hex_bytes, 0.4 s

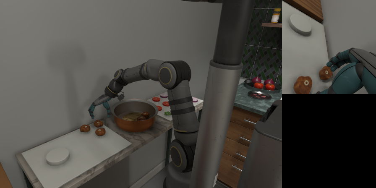R -183 475 826, -1 100 0, -99 -1 -14, 61, tips 13 3 105, 17 76 105, 3 76 106. Base. Camera 586, 1 40 92, 100 -2 0

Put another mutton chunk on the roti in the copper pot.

8078369FF8008008003EF800800800800800800800800800800800800
